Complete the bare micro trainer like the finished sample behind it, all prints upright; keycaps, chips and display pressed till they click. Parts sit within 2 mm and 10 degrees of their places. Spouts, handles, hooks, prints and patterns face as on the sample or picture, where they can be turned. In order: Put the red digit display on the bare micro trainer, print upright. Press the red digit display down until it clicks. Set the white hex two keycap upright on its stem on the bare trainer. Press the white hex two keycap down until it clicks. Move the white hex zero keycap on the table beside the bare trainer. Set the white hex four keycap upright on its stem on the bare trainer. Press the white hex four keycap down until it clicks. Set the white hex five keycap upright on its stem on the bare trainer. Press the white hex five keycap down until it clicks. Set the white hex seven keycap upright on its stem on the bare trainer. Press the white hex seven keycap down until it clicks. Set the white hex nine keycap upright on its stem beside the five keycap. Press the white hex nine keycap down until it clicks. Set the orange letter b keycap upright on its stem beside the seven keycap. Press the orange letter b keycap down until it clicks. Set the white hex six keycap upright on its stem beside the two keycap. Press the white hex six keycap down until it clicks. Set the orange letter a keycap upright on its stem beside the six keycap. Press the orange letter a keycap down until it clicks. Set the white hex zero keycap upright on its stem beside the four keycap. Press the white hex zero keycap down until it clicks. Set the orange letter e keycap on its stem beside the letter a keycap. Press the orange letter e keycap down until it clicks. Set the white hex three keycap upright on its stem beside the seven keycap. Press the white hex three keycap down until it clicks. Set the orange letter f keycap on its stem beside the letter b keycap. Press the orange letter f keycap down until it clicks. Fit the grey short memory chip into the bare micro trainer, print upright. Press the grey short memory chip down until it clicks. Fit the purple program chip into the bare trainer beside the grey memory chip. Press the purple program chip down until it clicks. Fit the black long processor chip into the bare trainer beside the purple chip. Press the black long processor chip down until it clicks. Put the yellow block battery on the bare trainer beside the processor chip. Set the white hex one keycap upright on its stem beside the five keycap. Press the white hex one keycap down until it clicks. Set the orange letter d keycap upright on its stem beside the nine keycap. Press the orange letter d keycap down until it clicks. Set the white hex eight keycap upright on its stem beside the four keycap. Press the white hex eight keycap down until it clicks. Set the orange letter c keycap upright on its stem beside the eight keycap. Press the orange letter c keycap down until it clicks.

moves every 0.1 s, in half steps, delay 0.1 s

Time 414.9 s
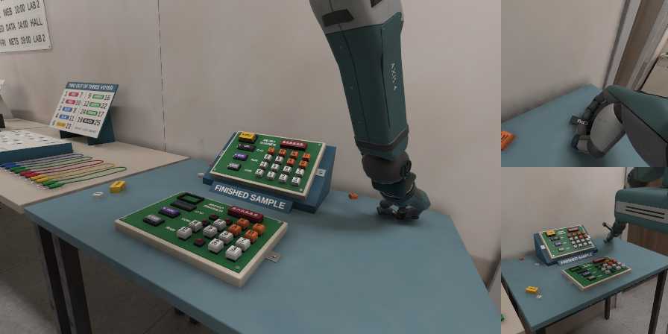C517 R592570387504583555600500494006t518530606i518558608m506544573e514460327

R500500500512508499500
hold
hold
hold
R497500501
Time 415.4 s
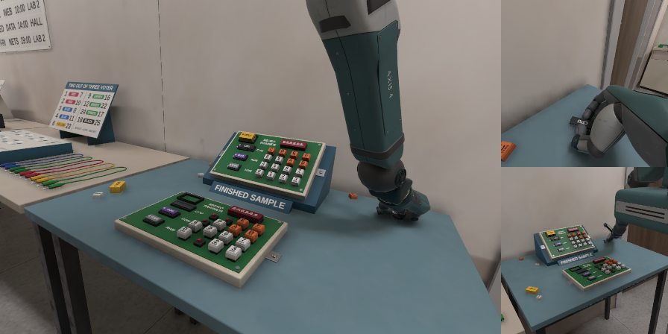C517 R592570387509577563599500487006t518530606i518558608m506544573e513462326

R495500502i500499500
R495496502t500498500i500502500
R497490501500500500500t499495500i499505500
R500482500t499492500i499511499
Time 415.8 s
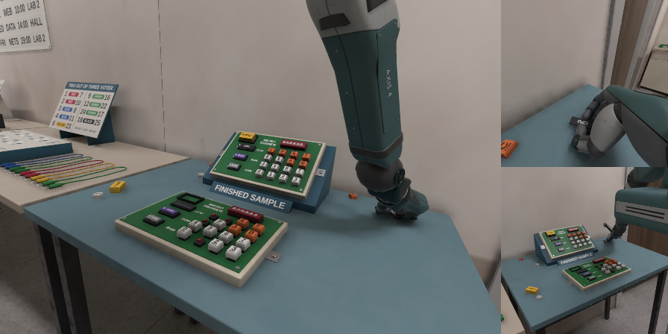C517 R591570388508577564599500487007t518529606i518558608m506544573e513461327

R498476499t500496500i499509500m500500501
R498472499t500500501
R500472500t500502500
R502480501m500500501
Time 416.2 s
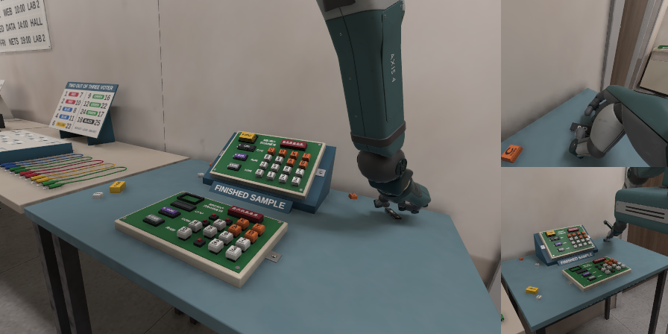C517 R591566387508577564599500487017t517524606i517568608m506544573e515455327

hold
hold
hold
R498490499
R499480497
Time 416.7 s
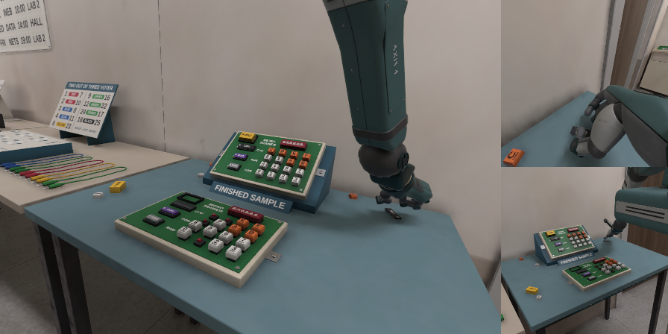C517 R591563388508577564599500487016t517525606i517568608m506543574e515453328

R499474493
R497478488500502500500
R498486490
hold
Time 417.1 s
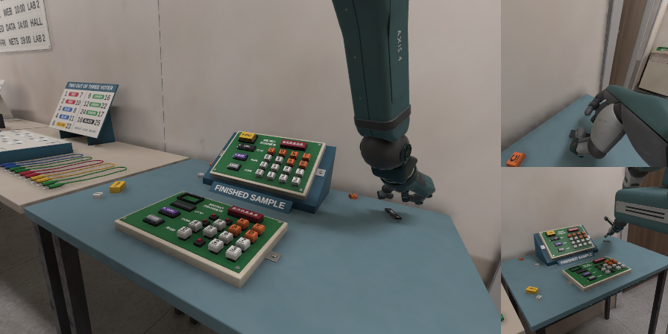C517 R591559386509577563599500487016t517525606i517568608m506543574e516447328

hold
hold
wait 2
Rt501498504i499504506
Rt501489514i497515515
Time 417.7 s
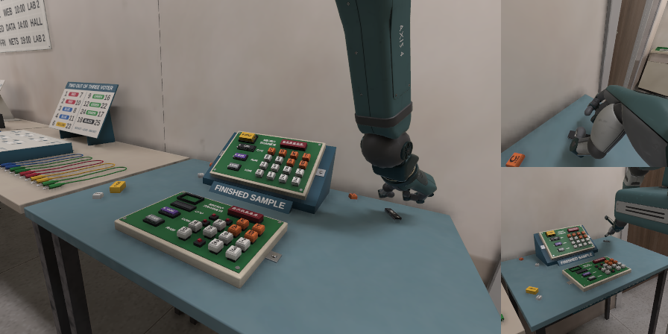C517 R591558386509577564599500486016t517525606i517568608m506543574e516446327

Rt501476518i498529516
Rt500468513i499531509
Rt498474504
Rt497485499i501509499
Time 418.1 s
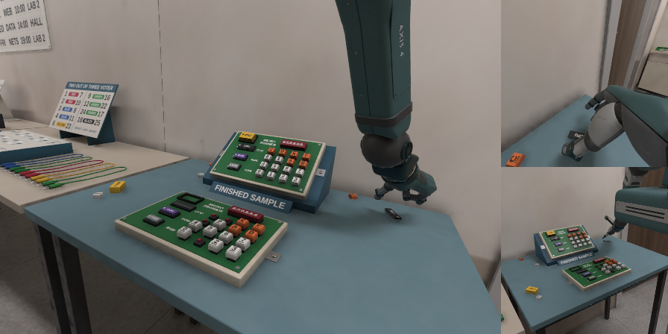C517 R591558386509577564599500486052t518503625i514597625m506543574e516446327

hold
Rt499498499
Rt500507501i500495501
R500500500493494497500t500515501i500487501
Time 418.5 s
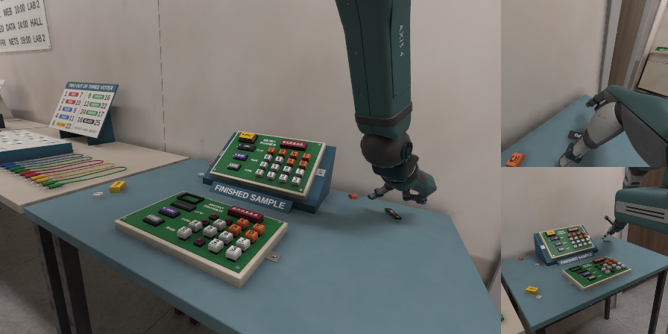C517 R591558386509577564599500486071t515488623i515604624m506543574e516446327

R501498503482484491500i500488500
R502496505465470485500i500492499
R501496507450456478500t500504499i500493499
R500496509438440472500t500502498
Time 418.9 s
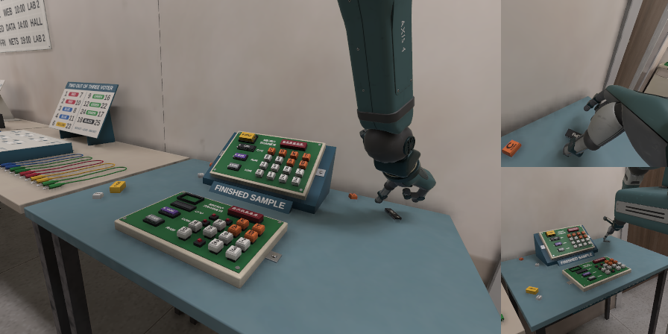C517 R591558386506586551600492502048t515504625i515590625m506543574e516446328

R499496511431430469500t500498499
R497496512426424469500t499500500i500497500m500500499
R497498512429422468500t500501500m499500500
R496500509436426472500m500500499
